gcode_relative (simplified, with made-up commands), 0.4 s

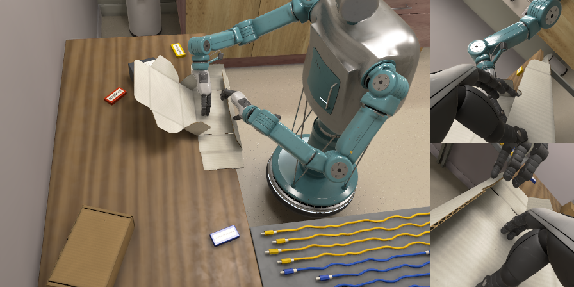R 588 -111 796, 2 2 -100, 20 98 2, 90, tips 15 -6 124, 22 100 125, 3 98 125. L 523 -7 858, 18 -50 -85, -18 83 -53, 69, tips 19 -6 125, 22 -89 125, 4 -90 125. Base. Camera 975 913 1940, -25 -57 -79, -94 33 6

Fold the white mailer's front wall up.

T1 G91 G1 X-0.4 Y0.2 Z-0.4 A0.1 B0.2 C-0.3 S87.9
T1 M100 (thumb) -0.6 0.9 0.2
T1 M100 (middle) 0.5 1.1 0.1
T2 G91 G1 X-10.7 Y6.5 Z6.7 A-2.5 B-0.2 C0.3 S64.9
T2 M100 (thumb) -2.2 -0.3 -0.9
